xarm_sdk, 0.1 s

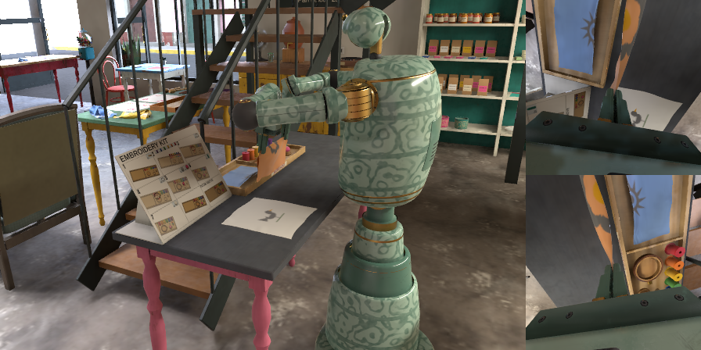R 436 -120 1013, 13 0 -99, 99 0 13, 2. L 435 88 1013, 14 0 -99, -99 0 -14, 2. Base. Camera -316 1553 1520, 43 -84 -35, -89 -45 -2
right.set_servo_cartesian([435.9, -120.4, 1013.3, 172.5, 0.0, 89.8])
right.set_gripper_position(18)
left.set_servo_cartesian([434.8, 88.5, 1013.3, -172.1, 0.3, -90.2])
left.set_gripper_position(18)
base.move(0.0, 0.0, 0.0)

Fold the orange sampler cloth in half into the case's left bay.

right.set_servo_cartesian([473.3, -118.8, 1012.7, 169.2, -0.3, 89.8])
right.set_gripper_position(40)
left.set_servo_cartesian([472.6, 91.6, 1012.7, -168.9, -0.1, -90.2])
left.set_gripper_position(43)
base.move(0.0, 0.1, 0.0)
